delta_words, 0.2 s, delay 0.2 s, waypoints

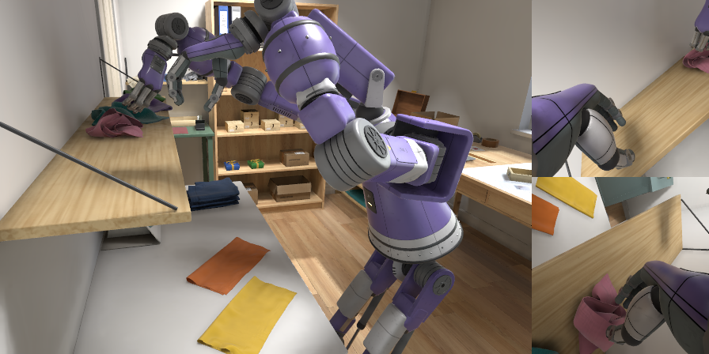R -346 155 1014, -70 71 12, 27 42 -87, 36, tips 15 22 124, 21 72 126, 4 73 126, -13 73 122. L -134 106 723, -26 96 -3, 96 26 9, 38, tips 15 -20 124, 21 -73 125, 4 -73 125, -13 -74 122. Base. Camera 1460, 1 33 94, 100 -2 0

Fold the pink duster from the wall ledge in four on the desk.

R left 4 down 3 tipaway 0 open 1t500499500i500500500m499500500r500500500 L right 0t500500500i500500500m500500500 B500500500
